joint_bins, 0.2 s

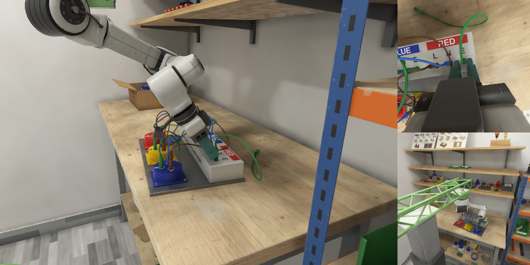R joints -42 68 106 134 -32 -96 -91, 679 -131 89, 53 -1 -85, -1 -100 0, 19. Torso joints 553. Base. Camera 460 -775 387, 26 91 -33, 96 -28 -1

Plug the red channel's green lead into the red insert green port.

130 130 119 136 121 118 127 64 128 128 128 128
